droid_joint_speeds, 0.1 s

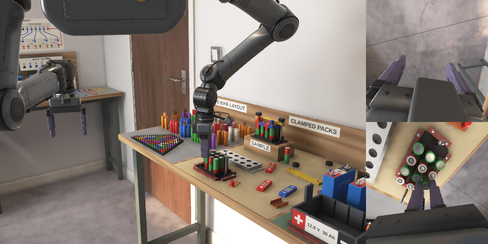R joints 49 60 -108 113 -44 -37 62, 236 -284 76, 0 0 -100, -93 36 0, 17. L joints -27 7 -13 130 0 -102 15, 261 187 184, 0 0 -100, 0 -100 0, 94. Torso joints 721. Base. Camera -907 2 523, 95 -17 -27, -18 -98 -2

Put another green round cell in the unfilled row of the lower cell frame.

[-0.06, -0.04, -0.01, -0.09, 0.09, 0.00, -0.07, 0.91, 0.00, 0.00, 0.00, 0.00, 0.00, 0.00, 0.00, 0.00, 0.000, 0.000, 0.000, 0.00]
